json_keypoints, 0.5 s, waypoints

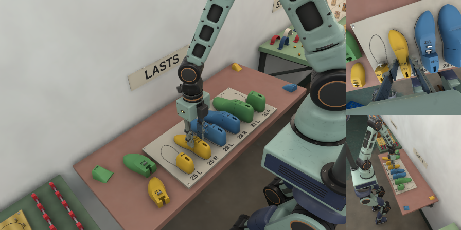R 352 162 68, -1 0 -100, 0 -100 0, 36. Base. Camera -107 616 724, 60 -48 -64, -68 -73 -10
{"arm": {"points": [352.3, 161.9, 188.2, 351.8, 190.4, 68.3, 351.6, 134.1, 68.1]}, "base": [0.0, 0.0, 0.000]}

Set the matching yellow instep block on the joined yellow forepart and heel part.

{"arm": {"points": [351.2, 162.4, 178.9, 351.6, 183.0, 58.9, 351.8, 141.6, 58.9]}, "base": [0.0, 0.1, 0.000]}
